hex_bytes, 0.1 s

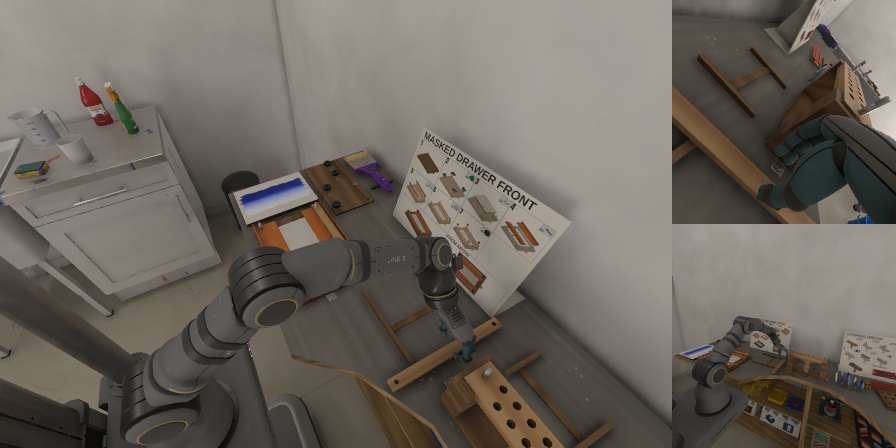R 211 637 273, 0 100 1, 45 0 -89, 34, tips 12 16 105, 18 63 105, 3 63 105. Base. Camera 703, -4 71 71, 100 5 0

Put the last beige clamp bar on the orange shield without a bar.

80380C870800800800930800800800800800800800800800800800800
